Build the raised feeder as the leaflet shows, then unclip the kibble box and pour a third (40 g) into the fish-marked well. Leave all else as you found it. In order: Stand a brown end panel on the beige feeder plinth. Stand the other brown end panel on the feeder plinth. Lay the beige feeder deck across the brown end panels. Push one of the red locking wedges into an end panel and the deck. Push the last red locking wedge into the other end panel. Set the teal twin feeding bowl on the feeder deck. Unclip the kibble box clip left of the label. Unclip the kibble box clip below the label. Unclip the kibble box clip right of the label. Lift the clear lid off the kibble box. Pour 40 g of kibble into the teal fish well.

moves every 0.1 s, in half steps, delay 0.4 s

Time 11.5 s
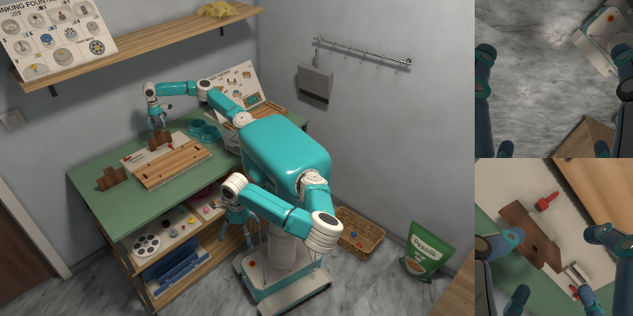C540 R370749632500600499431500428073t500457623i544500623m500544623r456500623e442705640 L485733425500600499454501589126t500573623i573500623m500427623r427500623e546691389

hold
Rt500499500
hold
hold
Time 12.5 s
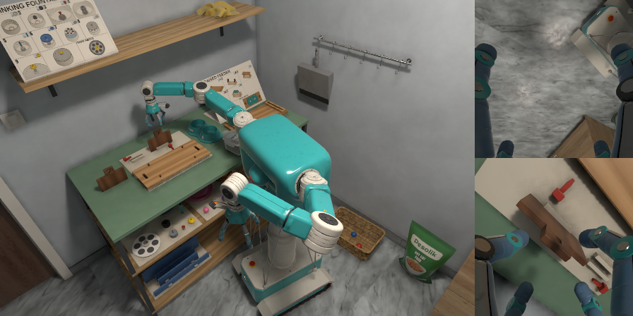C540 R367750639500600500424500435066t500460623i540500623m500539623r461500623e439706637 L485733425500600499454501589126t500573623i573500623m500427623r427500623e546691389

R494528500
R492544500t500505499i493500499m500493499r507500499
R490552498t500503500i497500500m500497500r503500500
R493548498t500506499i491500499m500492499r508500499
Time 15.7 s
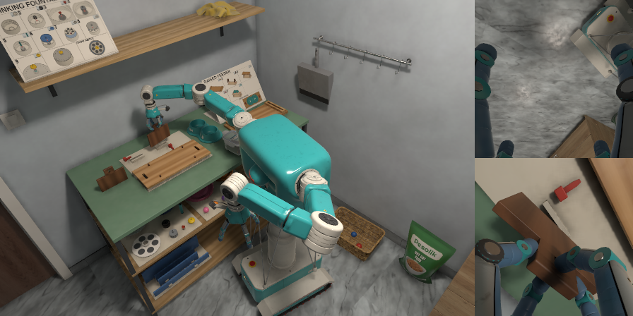C540 R365755637500600500442500419043t500471622i510500616m500528623r491500616e437708636 L485733425500600499454501589126t500573623i573500623m500427623r427500623e546691389

R514480480500424500500
R514480480500426500500
R514482480500426500500
R513482482500424500500
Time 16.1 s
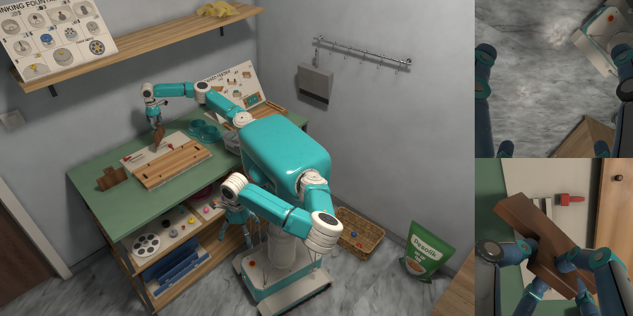C540 R368750633500600500495500400043t500471622i510500616m500528623r491500616e439706638 L485733425500600499454501589126t500573623i573500623m500427623r427500623e546691389

R513482482500424500500
R513482482500424500500
R514482480500426500500
R514482480500426500500
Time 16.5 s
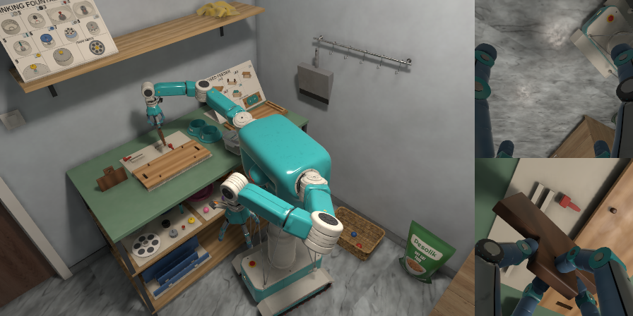C540 R370747629500600500549500413043t500471622i510500616m500528623r491500616e441705639 L485733425500600499454501589126t500573623i573500623m500427623r427500623e546691389

R514482480500424500500e507488502
R514480480500424500500
R514480480500424500500i484499489r516499488
R514482483500424500500i484499489r516499488
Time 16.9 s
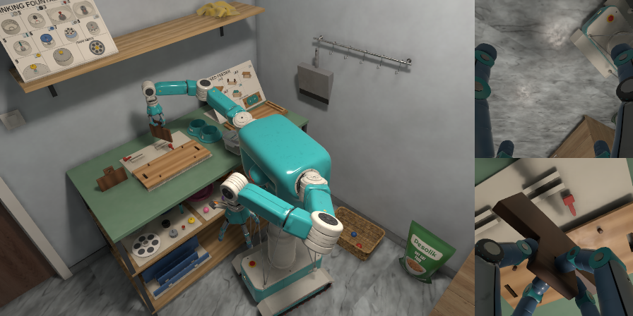C540 R373743625500600500588500453043t500471622i510500616m500528623r491500616e442704640 L485733425500600499454501589126t500573623i573500623m500427623r427500623e546691389

R513484482500426500500i484499490r516499489
R514482480500426500500i484499490r516499489
R514482480499424499500i484499489r516499489
R514482480499424499500i484499489r516499489
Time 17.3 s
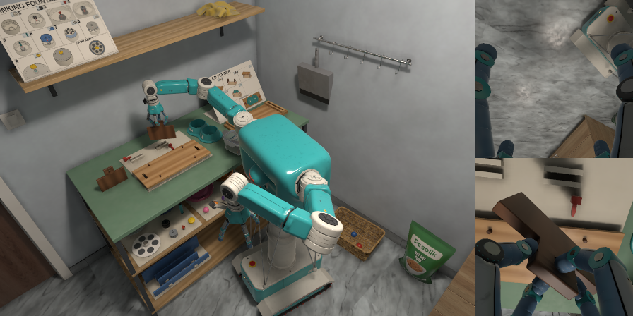C540 R376740620500600501600500509043t500471622i510500616m500528623r491500616e444702640 L485733425500600499454501589126t500573623i573500623m500427623r427500623e546691389

R514482480500424500500i484499489r516499489
R514482480500424500500i484498489r516499489
R514482480500426500500i484498489r516498489
R514482480500426500500i484498489r516498489
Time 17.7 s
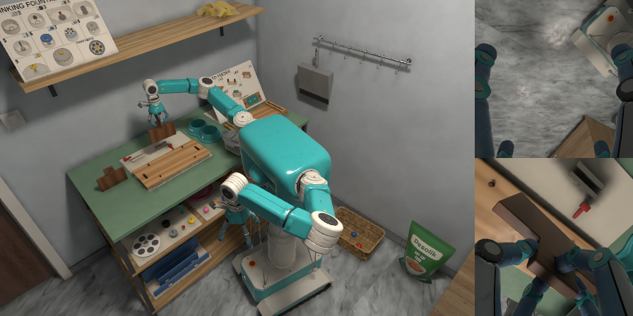C540 R379737616500600500579500561043t500471622i510500616m500528623r491500616e444702640 L485733425500600499454501589126t500573623i573500623m500427623r427500623e546691389

R514482480500424500500i484498489r516498489
R514482480500424500500i484498489r516498489
R514482480500424500500i484498489r516498489
R514482480499426499500i484498489r516498489
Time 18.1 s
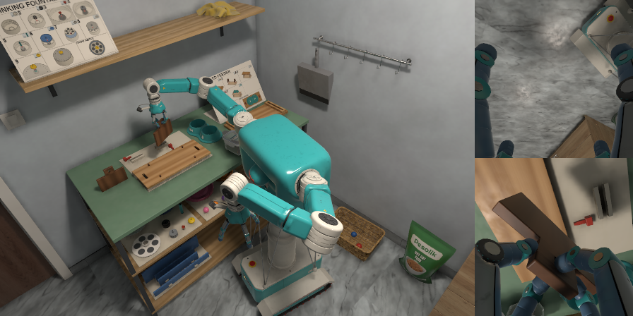C540 R381734612500600500533500594043t500471622i510500616m500528623r491500616e444701640 L485733425500600499454501589126t500573623i573500623m500427623r427500623e546691389

R514482480499426499500i484498489r516498489
R514482480500424500500i484498489r516498489e500492497
R514482480500424500500i484498489r516498489
R514482480500426500500i484498489r516498489
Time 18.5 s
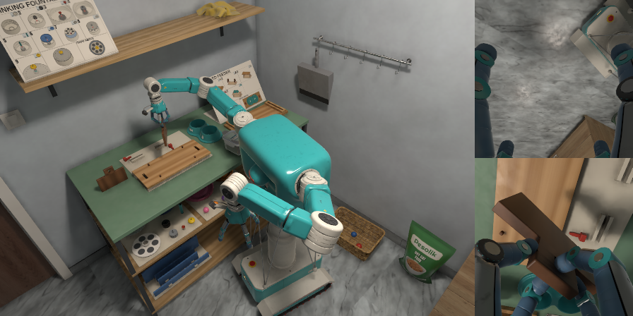C540 R384730607500600500477500597043t500471622i510500616m500528623r491500616e444701640 L485733425500600499454501589126t500573623i573500623m500427623r427500623e546691389

R513484482500426500500i484498489m499461475r516498489
R513482482500424500500i484498489m499461475r516498489
R514482480500424500500i484498489m499461475r516498489
R514482480500424500500i484498489m499461475r516498489
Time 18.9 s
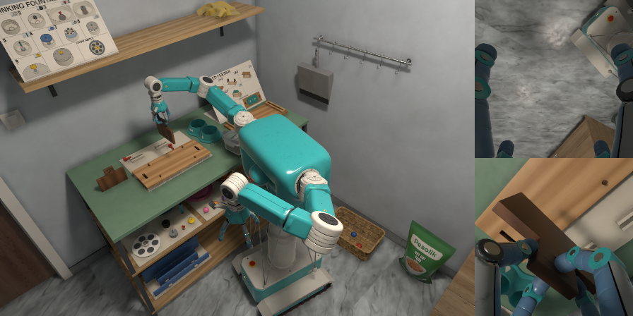C540 R387727603500600500428500569043t500471622i510500616m500528623r491500616e444700639 L485733425500600499454501589126t500573623i573500623m500427623r427500623e546691389

R514482480500424500500i484498489m499461475r516498489
R514482480500426500500i484498489m499461475r516498489
R514482480500426500500i484498489m499461475r516498489
R514482480500424500500i484498489m499461475r516498489e497492494
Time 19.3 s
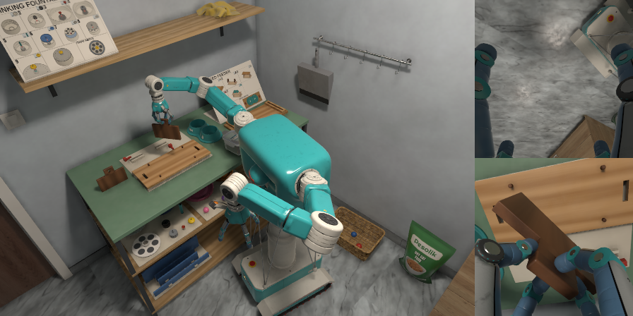C540 R390724598500600500402500519043t500471622i510500616m500528623r491500616e443700638 L485733425500600499454501589126t500573623i573500623m500427623r427500623e546691389

R513484485500434500500i484498489m499461475r516498489e501488496
R510488487500452500500i484498489m499461475r516498489
R507492493500470500500i484497489m499461475r516498489
Ri484497489m499461475r516497489
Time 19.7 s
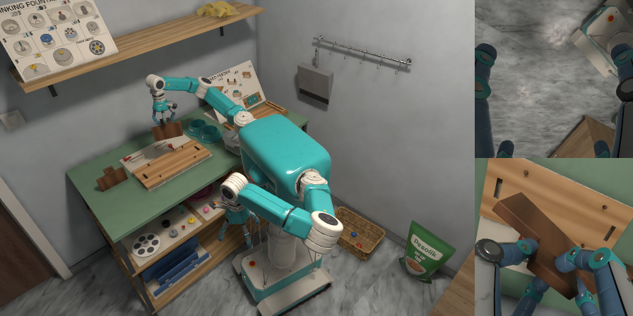C540 R393721594500600500407500463043t500471622i510500616m500528623r491500616e441700637 L485733425500600499454501589126t500573623i573500623m500427623r427500623e546691389

Ri484497489m499461475r516497489
R501496501500500500500i484497489m499461475r516497489
Ri484497489m499461475r516497489
Ri484497489m499461475r516497489
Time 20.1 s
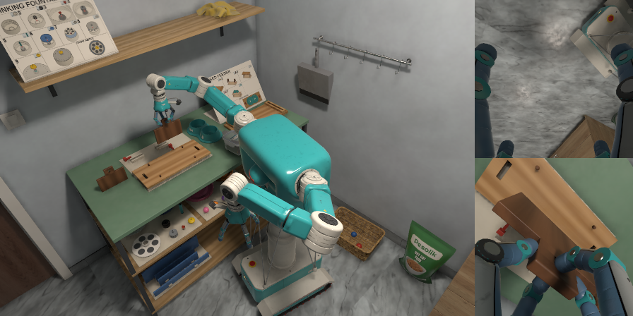C540 R394719591500600500424500436043t500471622i510500616m500528623r491500616e441698636 L485733425500600499454501589126t500573623i573500623m500427623r427500623e546691389

Ri484497489m499461475r516497489 B499501497
Ri484497489m499461475r516497489 B496501490
Ri484497489m499461475r516497488 B492501479
Ri484497489m499461475r516497488 L504496504 B488500470
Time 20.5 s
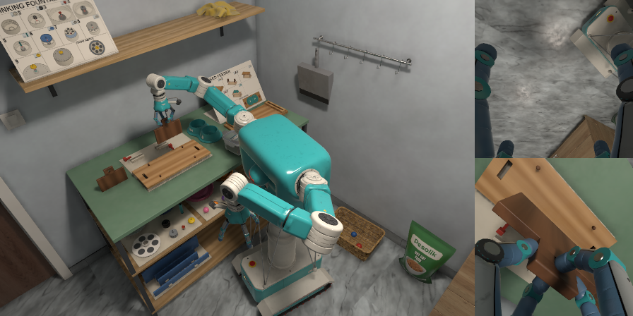C540 R394719592500600500424500435043t500471622i510500616m500528623r491500616e441698636 L485733425500600499454501589126t500573623i573500623m500427623r427500623e546691389

R504496504i484497489r516497489 B485499461
Ri484497489r516497489 B481498451
Ri484497489r516497489 L499498501 B478497439
R504496501i484497489m499462476r516497489 B476496430
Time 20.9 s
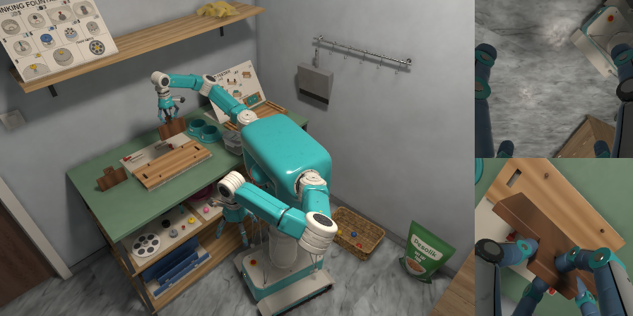C540 R400719599500600500420500439043t500471622i510500616m500528623r491500616e447698640 L482733429500600499459501591126t500573623i573500623m500427623r427500623e542691389

R504496501i484497489m499462476r516497489 B474494420
Ri484497489m499462476r516497489 L500498500 B473493410
Ri484497489m499462476r516497489 B473493399
R500496503i484497489m499462476r516497489 L500498503 B473491395
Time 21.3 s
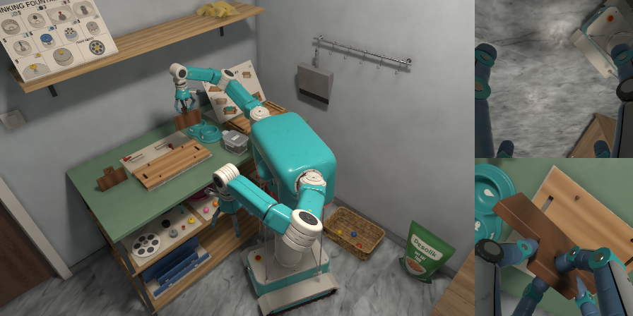C540 R420719619500600500413500451043t500471622i510500616m500528623r491500616e471698652 L478733439500600499472501596126t500573623i573500623m500427623r427500623e532691391

R501496501i484497489m499462476r516497489 B474490397
Ri484497489m499462476r516497489 B475488401
Ri484497489m499462476r516497489 B477486404
R500498500i484497489m499462476r516497489 B480484411
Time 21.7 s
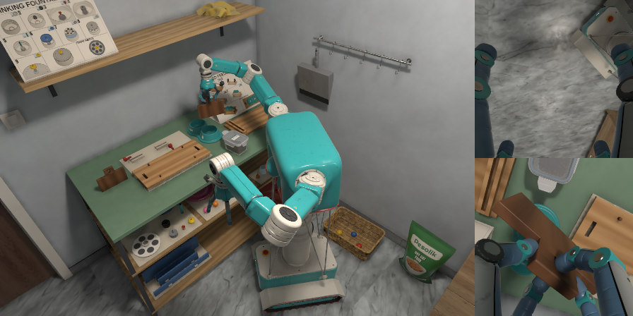C540 R452719643500600500405500469043t500471622i510500616m500528623r491500616e506698665 L473733455500600499491501600126t500573623i573500623m500427623r427500623e518691397

Ri484497489m499462476r516497489 B483483420
Ri484497489m499462476r516497489 B487482429
Ri484497489m499462476r516497489 B490480439
R497498500i484497489m499462476r516497489 L500498500 B493479456
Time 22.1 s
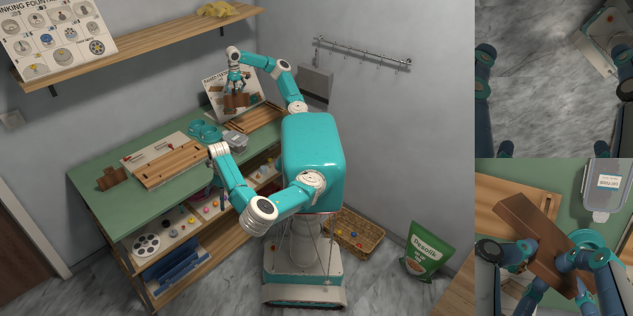C540 R487719660500600500401500488043t500471622i510500616m500528623r491500616e546698671 L470733472500600499511501599126t500573623i573500623m500427623r427500623e502691406

Ri484497489m499462476r516497489 L501498496
R499496499i484497489m499462476r516497488
R497498500i484497489m499462476r516497488
Ri484497489m499462476r516497488
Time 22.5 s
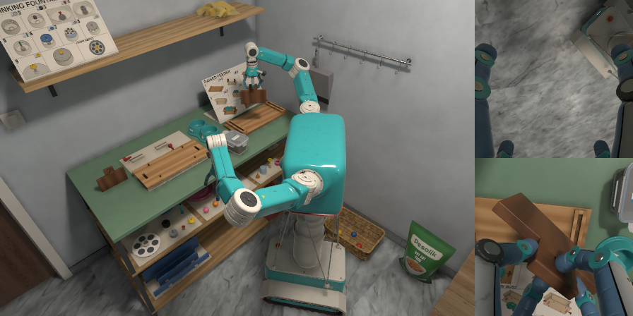C540 R509719668500600500400500502043t500471622i510500616m500528623r491500616e572698670 L468733484500600499524501597126t500573623i573500623m500427623r427500623e490691415

R503494497i484497489m499462476r516497489 L504496496
Ri484497489m499462476r516497489
Ri484497489m499462476r516497489
Ri484496489m499462476r516497488
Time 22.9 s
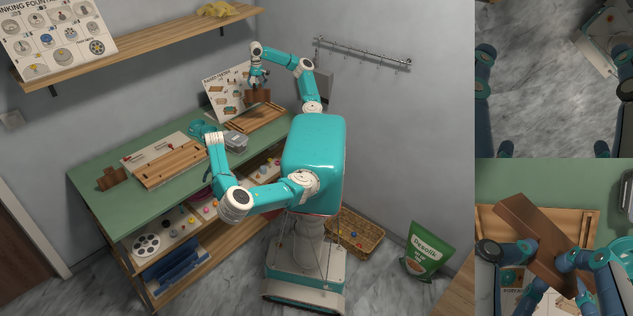C540 R514719670500600500400500505043t500471622i510500616m500528623r491500615e579698670 L466733487500600499528501596126t500573623i573500623m500427623r427500623e485691418

Ri484496489m499462476r516497488
Ri484496489m499462476r516497488
R504500504500502500500i484496489m499462476r516497488 B500500500
R514508520500510500500i484496489m499462476r516496488
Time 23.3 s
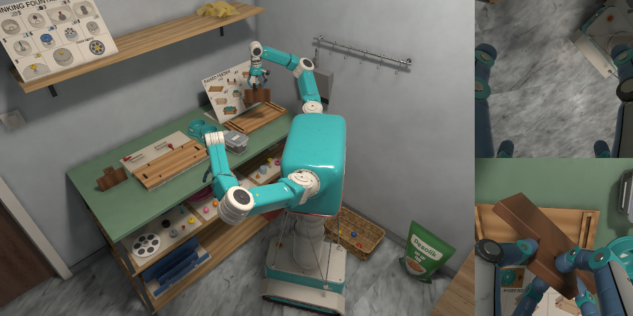C540 R514719670500600500400500505043t500471622i510500616m500528623r491500616e578698670 L466733487500600500527501596126t500573623i573500623m500427623r427500623e485691418

R523522541500518500500i484496489m499462476r516496488
R540532564501526501500i484496489m499462476r516496488
R550540580501534504500i484496489m499462476r516496488 L503496500
R548542584500536503500i484496488m499462476r516496488
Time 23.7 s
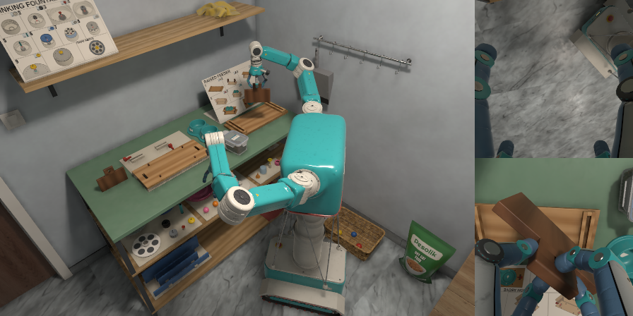C540 R513720670500600500400500507043t500471622i510500616m500528623r491500615e578698670 L466733486500600500527501596126t500573623i573500623m500427623r427500623e485691418

R548544584501536501500i484496489m499462477r516496489
R548544584501536501500i484496489m499462477r516496489
R549542586500536503500i484496489m499462476r516496488
R548542584500536503500i484496489m499462476r516496488
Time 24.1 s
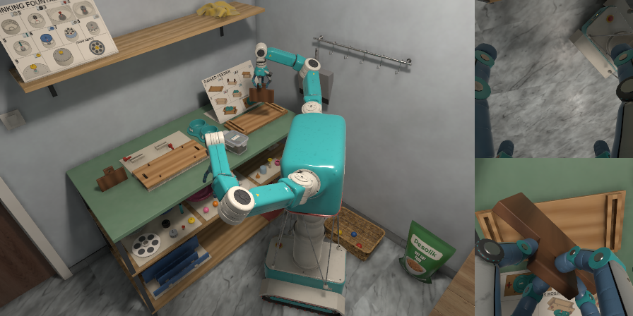C540 R522728685499600500404499528043t500471622i510500616m500528623r491500615e587699670 L466733486500600500527501596126t500573623i573500623m500427623r427500623e485691418

R547544583501536501500i484496489m499462476r516496488
R547544580501536501500i484496489m499462476r516496488
R541540571501532504500i484496489m499462476r516496488
R526528547501520501500i484496489m499462476r516496488
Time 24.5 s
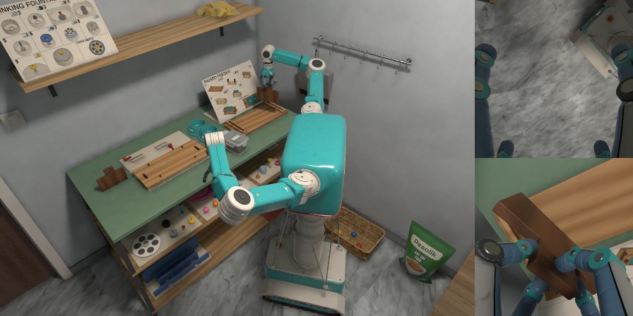C540 R533738704498600501415498553043t500471622i510500616m500528623r491500616e595700669 L466733487500600500527501596126t500573623i573500623m500427623r427500623e485691418

R511516523500510500500i484496489m499462477r516496489 L503498497
R505512511500506500500i484496489m499462477r516496489
R507510510501504501500i484496489m499462476r516496488
R507510513501504501500i484496489m499462476r516496488
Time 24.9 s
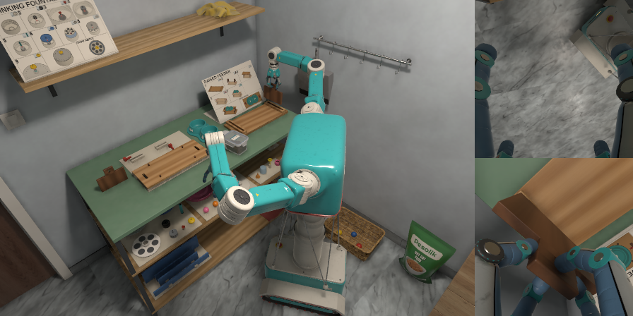C540 R542748720496600502431496572043t500471622i510500616m500528623r491500615e596701669 L466733487500600500527501596126t500573623i573500623m500427623r427500623e485691418

R508512514500506500500i484496489m499462477r516496488
R507514510500506500500i484496489m499462477r516496488
R506516506i484496489m499462477r516496488e504510504
R504510501i484496489m499463477r516496488
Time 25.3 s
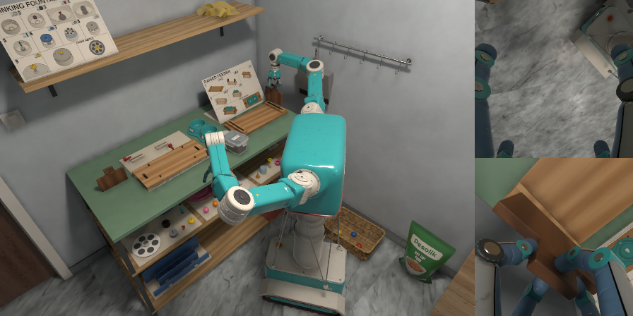C540 R544751724496600502434496575043t500471622i510500616m500528623r491500616e595702669 L466733487500600500527501596126t500573623i573500623m500427623r427500623e485691418

Ri484496489m499463477r516496488
R500500500i484496489m499463477r516496488
Ri484496489m499463477r516496488
Ri484496489m499463477r516496488
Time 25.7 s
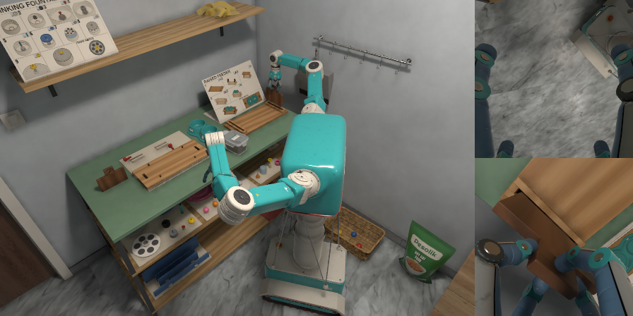C540 R545754726496600503437496577043t500471622i510500616m500528623r491500615e594703670 L466733486500600500527501596126t500573623i573500623m500427623r427500623e485691418

R503498500i484496489m499463477r516496488
R503500500i484496489m499463477r516496488
R503504497i484496489m499463477r516496488
R503506497501500499500i484496489m499463477r516496488
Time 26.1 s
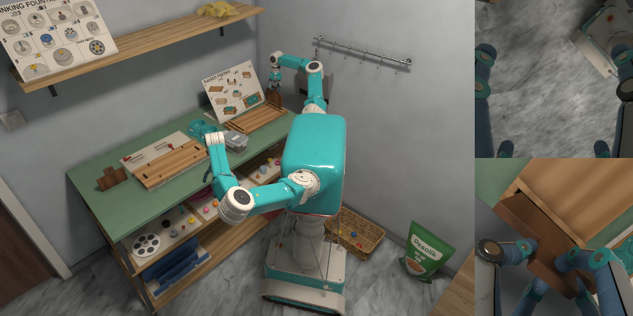C540 R545755726496600503437496577043t500471622i510500616m500528623r491500615e595704670 L466733486500600500527501596126t500573623i573500623m500427623r427500623e485691418

R503506497i484496489m499463477r516496488
R503506497501502499500i484496489m499463477r516496488
R503506497i484496489m499463477r516496488
R503506500i484496489m499463477r516496488
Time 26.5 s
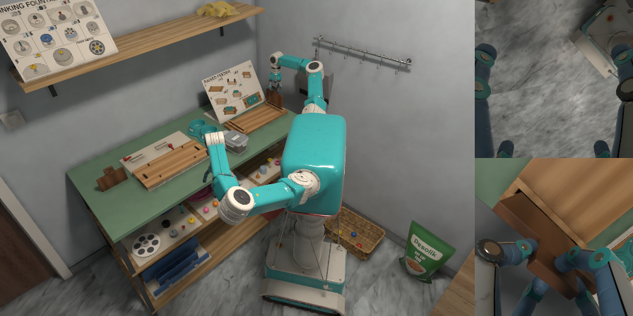C540 R545757726496600503437496577043t500471622i510500616m500528623r491500615e595704670 L466733487500600500527501596126t500573623i573500623m500427623r427500623e485691418

R501506499i484496489m499463477r516496488
R503506497i484496489m499463477r516496488
R504504496i484496489m499463477r516496488
R506500494i484496489m499463477r516496488
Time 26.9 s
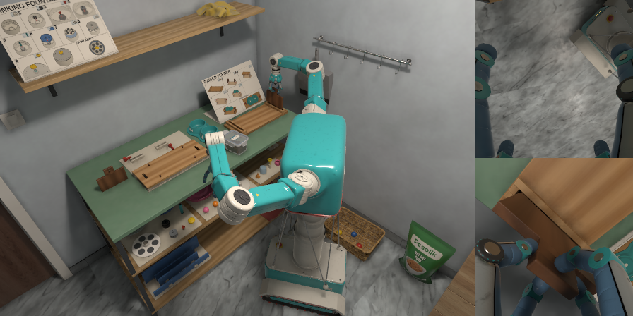C540 R545759725497600504437496578043t500471622i510500616m500528623r491500615e596704670 L466733487500600500527501596126t500573623i573500623m500427623r427500623e485691418

R504500496499500499500i484496489m499463477r516496488
R500502500497500497500i484496489m499463477r516496488
R497504503497500497500i484496489m499463477r516496488
R497504503496500496500i484495489m499463477r516496488
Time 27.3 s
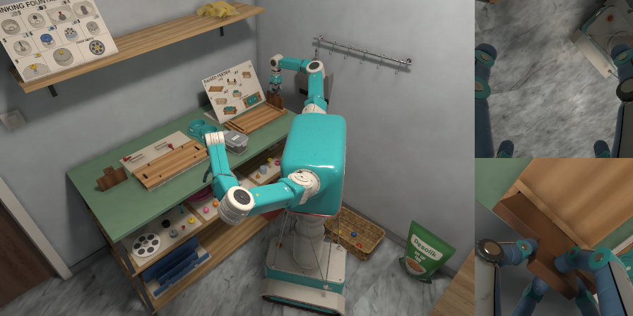C540 R546760725497600504437496578043t500471622i510500616m500528623r491500615e596704669 L466733487500600500527501596126t500573623i573500623m500427623r427500623e485691418

R499504501i484495489m499463477r516496488
R500506503497500497500t500529484i484495489m499463477r516496488
R500506503i484495489m499463477r516496488
R499506501i484495489m499463477r516496488
